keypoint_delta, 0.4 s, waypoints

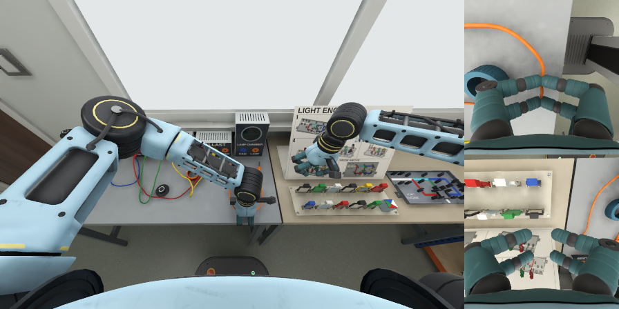R 262 456 280, -1 100 0, -100 -1 0, 23, tips 19 -20 109, 19 20 109, -19 20 109, -19 -19 109. L 42 577 182, 0 100 0, 0 0 -100, 0, tips 19 6 107, 19 -6 107, -19 -7 108, -19 5 108. Base. Head 0 52. Camera 591, 0 79 61, 100 0 0

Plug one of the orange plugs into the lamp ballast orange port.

R499500500505500500496500500t500499500i500500500m500500500r500500500 L500499501500501474500501525t500516502i500486502m500487501r500516502 B500501500 E499500
